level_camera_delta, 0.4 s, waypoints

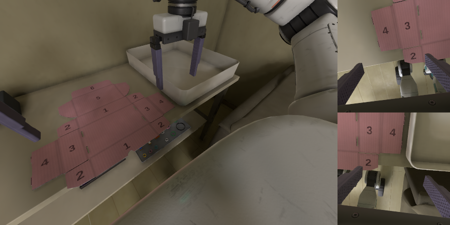R 29 211 344, 0 100 0, 82 0 57, 128. L -340 211 88, 0 100 0, 82 0 57, 128. Base. Head -35 48. Camera 382, 0 74 67, 100 0 0

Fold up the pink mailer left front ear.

R500500500500500500500 L500500500500500500500 B500500530
